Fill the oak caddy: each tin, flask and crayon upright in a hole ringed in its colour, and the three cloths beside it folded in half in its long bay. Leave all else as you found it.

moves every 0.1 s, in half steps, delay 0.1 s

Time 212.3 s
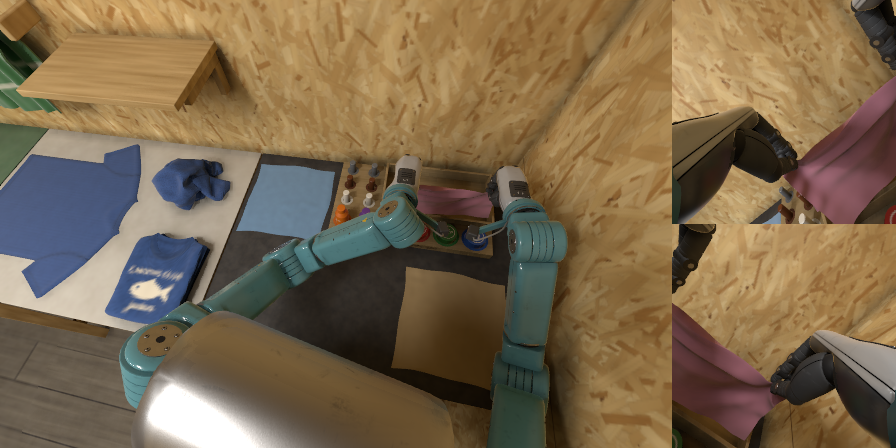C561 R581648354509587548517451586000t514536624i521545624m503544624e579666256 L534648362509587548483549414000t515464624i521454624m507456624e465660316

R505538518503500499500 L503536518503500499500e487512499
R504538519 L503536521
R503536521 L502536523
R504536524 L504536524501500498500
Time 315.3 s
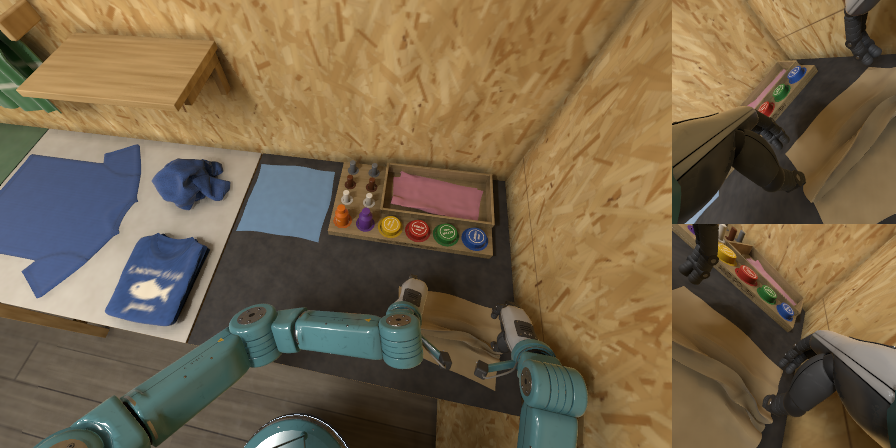C561 R580682283503600504529495596047t515516624i521578625m504578625e559658191 L534681297501600505465505407047t515484625i521422625m504422626e455655277

R504518524t500501500i500499500m500499500 L503524518497492501500t500499500i500502500m500501500
R503520518498498499500t500498500 L503524514497494501500
R503520511498498499500 L502524508499496502500e500500500
R503522507 L501524506500496500500
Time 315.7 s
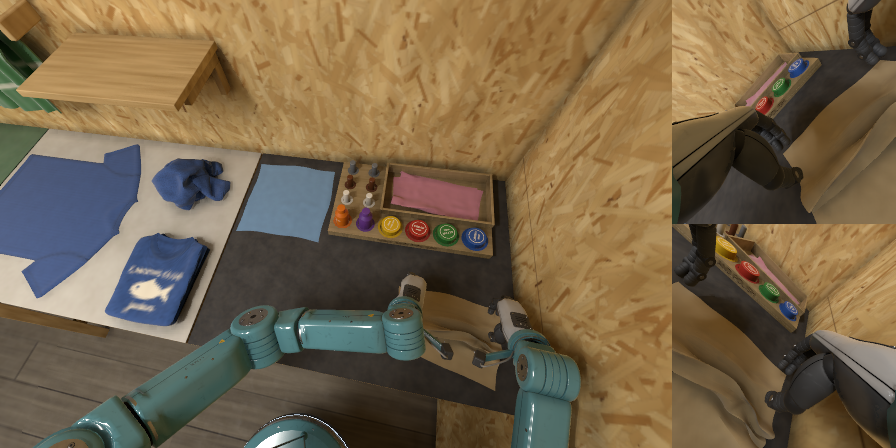C561 R581686287503600503527497596040t515520624i521575625m504576625e557657195 L535686300500600503469503405040t515480624i521425625m504424625e455656276

R502522504 L500524504
R499520502 L501520503498498499500
R499514502 L502516501
R500508500 L500510500
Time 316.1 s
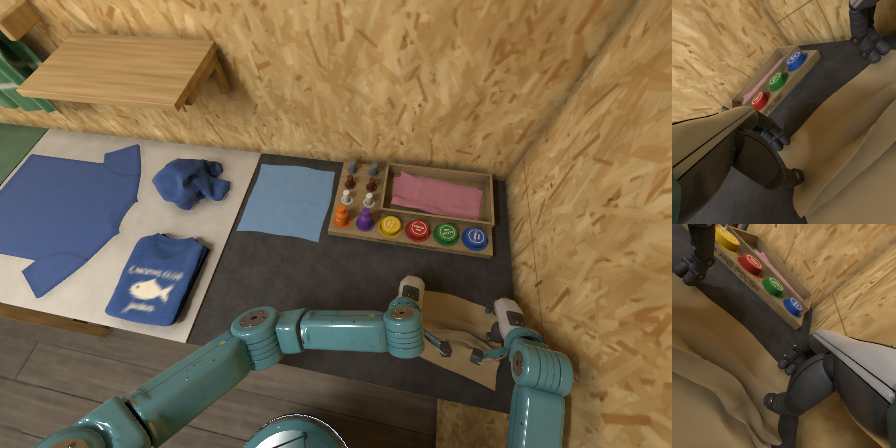C561 R581691288503600502527497596042t515518624i521575625m504576625e556657196 L535691301500600502471502404042t515481625i521425625m504424625e455657275

R501504498
L500500500
hold
hold
R500504500 L500502500
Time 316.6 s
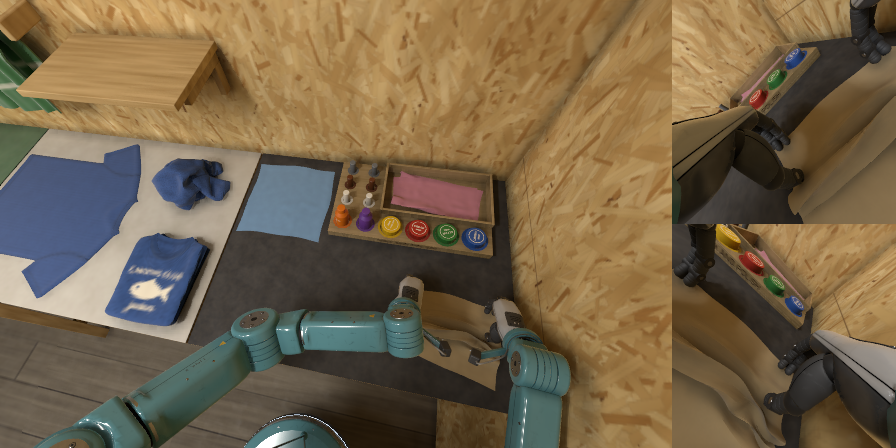C561 R581692288503600502527497596042t515518624i521575625m504576625e556658196 L535692301500600502471502404042t515481625i521425625m504424625e455657275

R500506500 L500504500
R500506500 L500506500
hold
L500506500t500501500
hold
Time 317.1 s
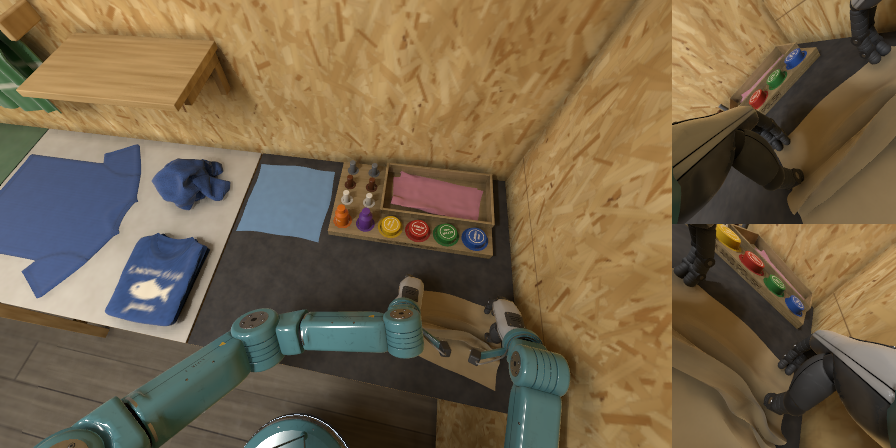C561 R581692288503600502527497596042t515518624i521575625m504576625e556658196 L535692301500600502471502404041t515481624i521425625m504424625e455657275

R500506500t500500501
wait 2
R500508500t500505500i500495500m500494500 L500506500502500501500t500495500i500506500m500506500
Rt500510500i500489500m500489500 L500506500504500500500t500490500i500511500m500511500
Rt501505499i500498500m500499500 Lt501490498i500506499m500503499
Rt501516497i500494499m500497499 L498508503503500499500t502478495i500512497m500506498
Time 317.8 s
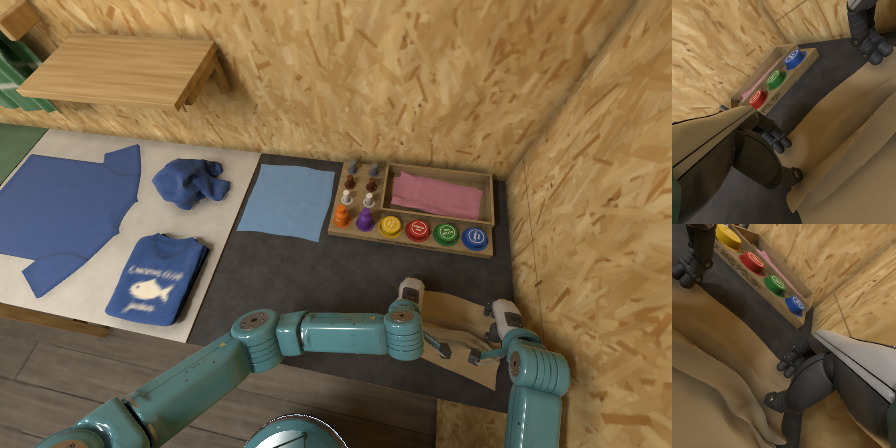C561 R581692288503600502527497596033t515520625i521568625m504568626e556658196 L535692300500600504471504404029t514477625i521433625m504432625e455657275

R502508501503500499500t500502499i500497500m500496500 L500508504t504470490i499516494m500508497
R502508501t501510498i500495499m500496499 Lt503475492
Rt502517496i500490498m501494498 Li500509497m500507498
Rt501500500i500501500m501500500 Lt501492498i500506499m500503500
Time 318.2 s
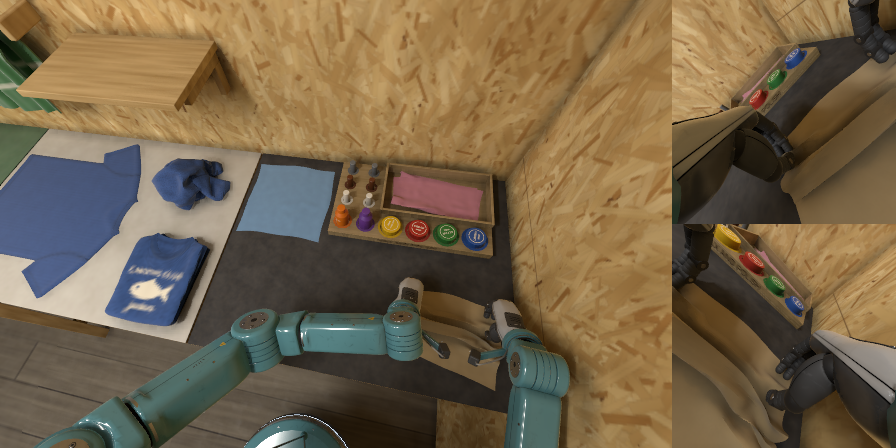C561 R581692288503600503527497596021t515527623i521563624m504565624e556658195 L535693301501600504471504404000t517457620i520443622m504439623e455658275

Rt501507499i500497500m500497500 Lt500495499i500505499
Rt500494502i500504502m500500502 Lt500499500i500503500m500500501
Rt500502500i500498500m500499500 Lt499501501i500502500m500500501
Rt500498501i500502500m500501500 Lt499504502i500501501m500499501
Rt500502500i500497499m500498499 Lt499504502i500499501m500499501
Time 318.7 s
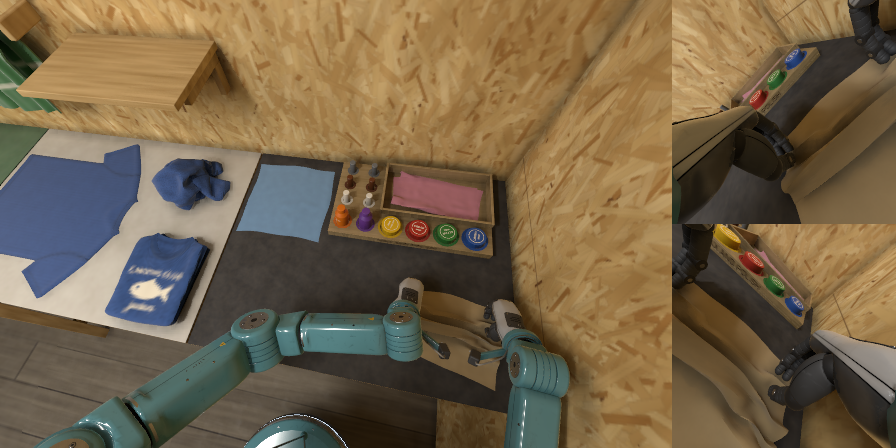C561 R581692288503600503527496596018t515530623i521563625m504564625e556658195 L535692301501600505471505404002t516459622i521443624m504440624e455658275

Rt500508499i500494499m500496499 Lt499504502
Rt501510497i500492498m500495499 Lt500504502i500498501m500499501
Rt501508498i500495499
Rt501512496i500494498m500496499 Lt500499500i500502500m500502500
Rt502518493i499490496m500494498 Lt501489496i500509497m500505499
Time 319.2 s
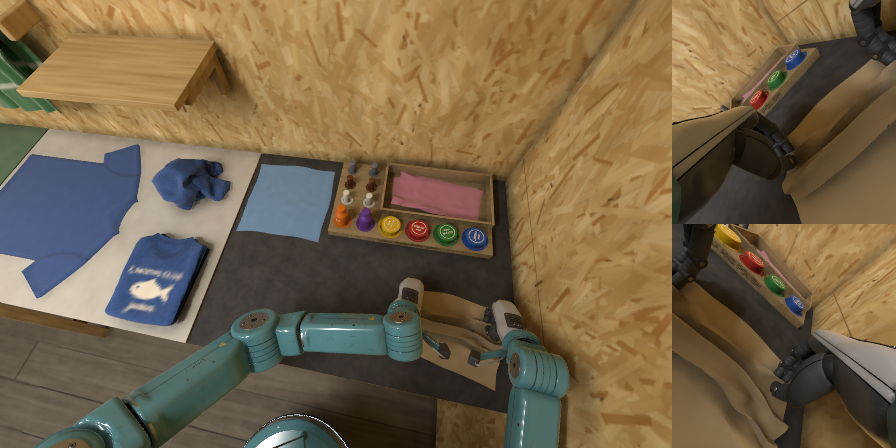C561 R581692288503600503527496596005t516537622i521556623m504559624e556658195 L535692301501600505471505404004t516460623i521442625m504440624e455658275

R501502503503500499500t502517494i499490496m500494498 L500504500503500499500t502480491i499515494m500508497
Rt502516494i499489496m500494498 Lt502480491i499514494m500508497
Ri500488496 Li499514494
Rt502517493i500486495m500495499
